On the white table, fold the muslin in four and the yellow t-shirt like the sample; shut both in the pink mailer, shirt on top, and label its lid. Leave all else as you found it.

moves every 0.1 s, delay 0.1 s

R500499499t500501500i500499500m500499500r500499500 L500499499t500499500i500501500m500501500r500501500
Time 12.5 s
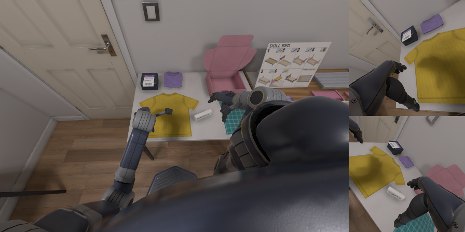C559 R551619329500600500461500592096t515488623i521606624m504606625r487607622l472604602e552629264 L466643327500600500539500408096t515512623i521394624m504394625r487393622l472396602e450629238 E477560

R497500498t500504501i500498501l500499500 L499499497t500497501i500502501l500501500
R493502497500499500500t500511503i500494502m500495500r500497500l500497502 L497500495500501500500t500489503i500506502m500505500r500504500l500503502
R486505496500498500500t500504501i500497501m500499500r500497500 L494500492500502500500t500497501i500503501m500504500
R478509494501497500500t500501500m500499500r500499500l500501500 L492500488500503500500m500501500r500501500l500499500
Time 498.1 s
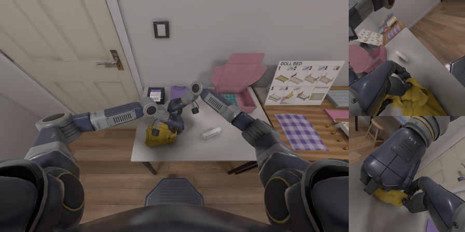C556 R500648350500600500400500497001t516542623i524559626m506556625r490543556l478542551e579601298 L501648325500600500400500497000t518457623i524444625m508447624r490457556l478458551e405588297 E500556

R487499499500501500500 L486499499500501500500
R486500499 L485501499501504500500
R485501499 L485502498503505500500
R483503498 L483503497504506500500
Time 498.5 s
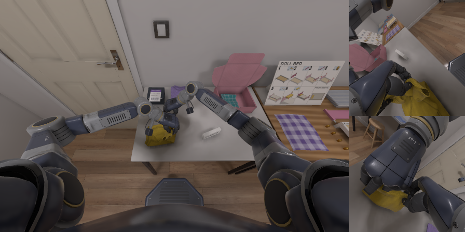C556 R494648350500600499400500498000t517543623i524559626m504554624r490543556l478542551e575601300 L495648325500600501400500499000t518457623i525445625m508447624r490457556l478458551e400589293 E500556

R482504498m501490495e489496506 L482504497504506500500
R482504498 L482505498503506500500
R483505499 L482505498503506500500
R483506499i497484493 L482506498503505500500e491499489
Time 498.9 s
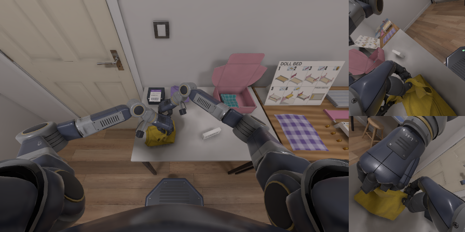C556 R487650349500600499400500498000t517543623i524559626m505554624r490543556l478542551e571600303 L488650325501600506400500508000t518457623i525445625m508447624r490457556l478458551e396589288 E500556

R484506498 L483507498503505500500
R484507498 L483507499502505500500
R484508498 L484508498502504500500
R486508498 L485508498502504500500
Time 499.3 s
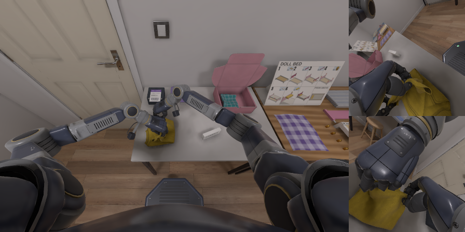C556 R479653349500600499400500498000t518543623i524559626m506554624r490543556l478542551e564600304 L480653325502599510401500516000t518457623i525445625m508447624r490457556l478458551e392590282 E500556

R488507498501500501500 L487508499502504500500
R491505499 L491506499
R495503499 L495503499501501500500
R498501499 L498501499
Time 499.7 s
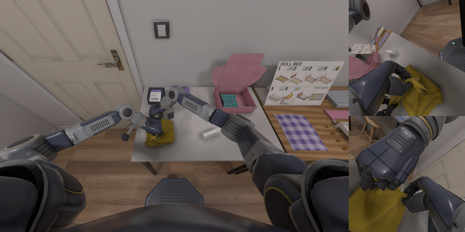C556 R474657349500600500400500498000t518543623i524559626m506554624r490543556l478542551e560600304 L474657325503599513402500521000t518457623i525445625m508447624r490457556l478458551e391592278 E500556

hold
hold
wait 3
R502499499 L502499499
hold
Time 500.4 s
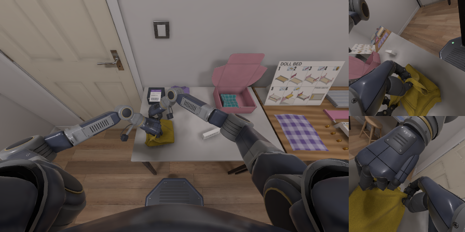C556 R473657349499600500400499498000t518543623i524559626m506554624r490543556l478542551e559600304 L473657325503599513402500521000t518457623i525445625m508447624r490457556l478458551e390592277 E500556

hold
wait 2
R500500499500500499500t501520491i497485494m500491495 L500501500500501500500t500478490i496513495m497510495
R499501500t500519492i498486495 L499502502500501499500t500480491
R498503502500500498500t500518492m500492496 L498503503500501498500i496512495m498509495
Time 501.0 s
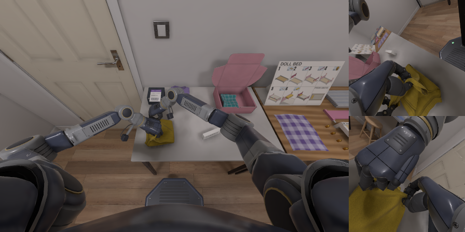C556 R473657349500600500400500498000t518543623i523559626m506554624r490543556l478542551e559600305 L474658325503599513402500522000t518457623i525444625m508447624r490457556l478458551e390592278 E500556

R496505503500500497500t500517493 L496504504500501497500t500481492m499508496
R495506502500500496500 L496505504499501497500t500482492
R495506502500500496500i497487495 L496506504499502497500
R495505501501499496500t499517493 L496506502499502496500i498512495m500507496
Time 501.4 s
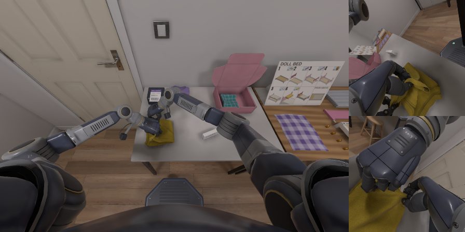C556 R471660350504600500400504498000t518542623i525558626m507554624r490543556l478542551e555599306 L472659327507599512403504523000t517457623i523444626m505448624r490457556l478458551e391594276 E500556

R495504500501499497500t499516493 L496506501500501496500t500483493i498511496e501505497
R496505499500500497500 L496505500500499497500
R497505498500500497500 L496504498499498497500
R496504496501499497500 L496505496499497496500
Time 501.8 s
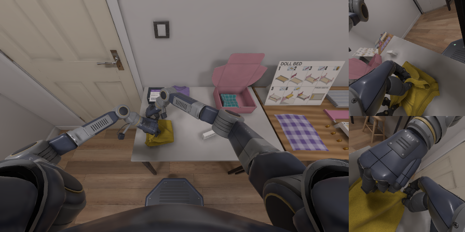C556 R469662351510600500401510497000t518542623i525558626m507554624r490543556l478542551e550597307 L470662328513599511404510524000t517457623i524444626m505448624r490457556l478458551e392596274 E500556

R496503495501499497500 L497505495499497496500
R497503495500499497500 L497504494500497497500
R498503495500499497500 L498504494499497497500
R498503494 L499504494499497497500
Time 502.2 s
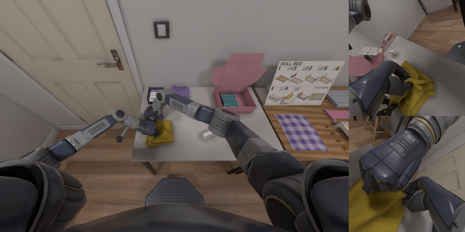C556 R468664350515599500401515496000t518542623i525558626m507554624r490543556l478542551e546596307 L469664326518598511403516520000t517457623i523444626m505448624r490457556l478458551e391599269 E500556

R498503494500500498500m499493496 L499503495498496497500
R499503494500499498500 L500503494498496497500
R499502494500499498500i497488496 L500503493498496498500
R500503494500499498500 L500503493499496498500
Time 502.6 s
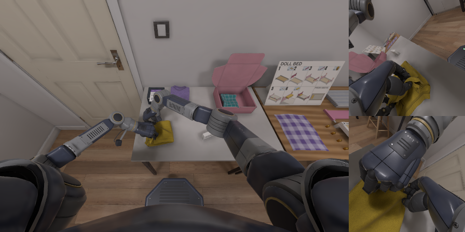C556 R467665348518598501402518495000t517542623i525558626m506554624r490543556l478542551e544596307 L468666324522597509403521514000t517457623i523444626m505448624r490457556l478458551e392602264 E500556

R500502495500500498500 L500502494499497498500
R500501496 L500501496499498498500
R500500497501500499500 L500501497499498499500
hold
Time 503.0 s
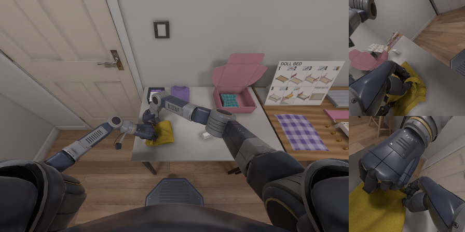C556 R466667346521598501402521494000t517542623i525558626m506554624r490543556l478542551e543596307 L468667322525596509403524509000t517457623i523444626m505448624r490457556l478458551e392604260 E500556

hold
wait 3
Lt500484493
R501499499500499501500t499511496i498491497m500495498r500499502l500499501 Lt500489496i499509497m500504498r500501502l500501501
R500499499t498501499i499496498m500501499r500499504l501498505 L500499499t499499499i500503499m501498500r500501504l500501503
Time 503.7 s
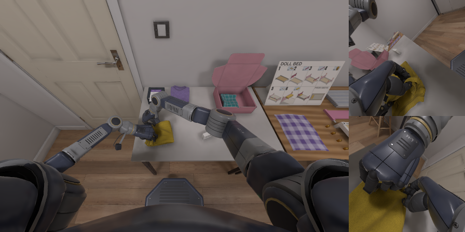C556 R466667346521598501402521494000t517542623i525558626m506554624r490543556l478542551e543596307 L468667322525596508403524508000t517457623i523444626m505448624r490457556l478458551e392604260 E500556

R500499499t498494501i499500499m500504501r500498508l500499505 Lt498506501i500499499m501495501r500503507l501503506
R499498499500500501500t498492501i499502499m500506501r500499505l501499507 L499498499t498508501i499497499m501494501r500502507l501502507
R499498499t498492501i499503500m500506501 L498498499t498509501i499495500m500493501r500501505
R499498499500500501500t499493500i500505500m500505500r500500502l501499503 L498498499i500496500
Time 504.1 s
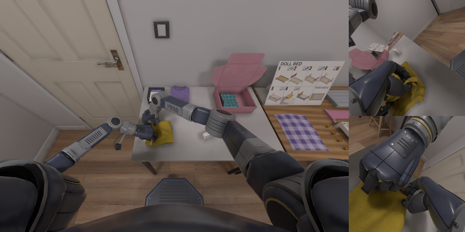C556 R466667346520598501402520494006t516537624i524558625m506557625r490541563l478540557e543596307 L467667321525596508403524508004t516462624i524443625m506443625r490460563l479461557e392604259 E500556

R499498499500500502500t500497500i500503500m500503500e500497502 L498498499500500501500t500504500i500497500m500497500r500500502
R499498499500500502500t500497500i500504500m500503500r500500502 L498498499t500503500i500497500m500497500
R499497499500500502500 L498498499500499501500t500503500i500497500m500497500
R498497499500500502500t500496500i500504500m500504500r500499501 L497498499500498502500t500503500i500496500m500497500
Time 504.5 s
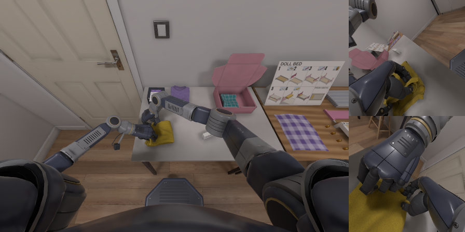C556 R465666346518598501402518494017t515531624i524563625m506563625r490541565l479539560e543595308 L466667321524597508403524508016t515469625i523438625m506438625r490460566l479461559e391603259 E500556

R498496499500500502500t500497500 L496498498501498502500t500503500m500497500
R498496499500500502500t500497500i500503500m500503500 L496497498t500503500i500497500m500497500
R498496499500500503500 L496497498500499502500t500503500i500497500m500497500
R497497499500500503500t500498500i500502500m500502500 L495497499500498503500t500503500i500497500m500497500e495493502
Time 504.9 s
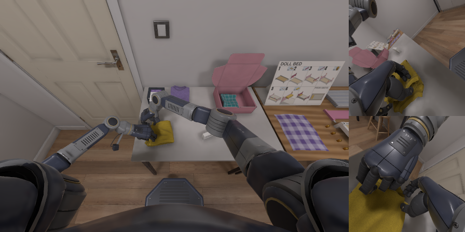C556 R463665346515599501401515494025t515527624i524567625m506567625r490540566l479539560e544595307 L464666321522597510403522506023t515472625i523434625m506434625r490460566l479461559e390602257 E500556

R496496499500500503500 L495497499500498503500
R495496499500500503500t500498500i500502500m500502500 L495496499500499502500t500502500i500498500m500498500
R496496499500500503500 L494496498500499503500
R496496499499500503500t501498500i500502500m500502500 L493495497500498503500t500502500m500499500
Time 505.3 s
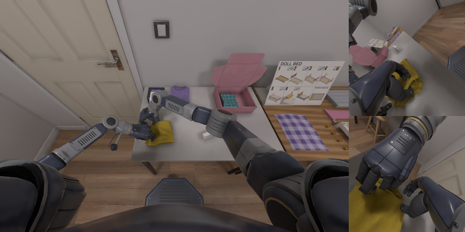C556 R461663346511599501401511494028t514525624i524569625m506569625r490540566l479539560e544596307 L461665321518598510402518503029t515475624i523431625m506431625r490460566l479461559e388600257 E500556

R496494499500500503500 L494494497500498503500i500499500m500499500
R497493500500501503500t500498500 L493493497501499504500i500499500m500499500
R499491501500501503500m500501500 L492491495501499505500i500499500
R499488502500501503500t500498500i500501500m500501500 L491488494501498506500t501501500i500499500m500499500
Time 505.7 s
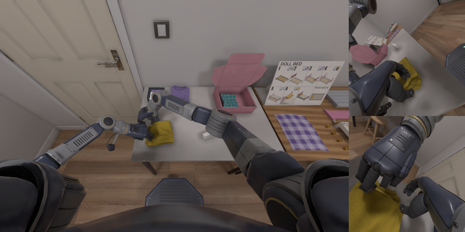C556 R459662346506600500400506494032t515524624i524571625m506571625r490540566l479539560e544596307 L458662320513599511401513501032t514477624i523430625m506429626r490460566l479461559e386597256 E500556

R498486503500501503500 L490485493502498506500
R499485504500502503500i500501500m500501500 L489483492502499506500t500502500i500499500m500499500e489482494
R500485504500502503500 L490484491501499505500t500501500e491483496
R501487503 L493487493500499504500e493487496
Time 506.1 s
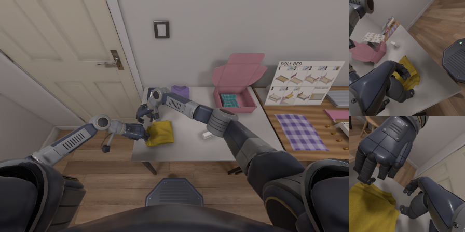C556 R458656348502600500400502496035t515522624i524572625m506572625r490540566l479539560e545595308 L453656318504599513400504499034t515478624i524429625m506428626r490460566l479461559e381590253 E500556

R500491502500500501500 L496490495e496492497
R500494501500500501500 L497493497501500501500e497494498
R501497500 L498497498e499497499
L500499498500500501500e500500501
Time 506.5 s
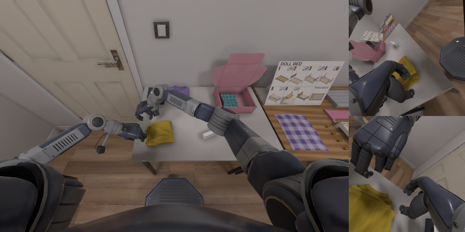C556 R457652350500600500400500497035t515522624i524572625m506572625r490540566l479539560e546594308 L450652316500599514400500498035t515478624i524428625m506428626r490460566l479461559e379585251 E500556

hold
hold
Lt500501500m500499500
R502500497 L503500500500500499500
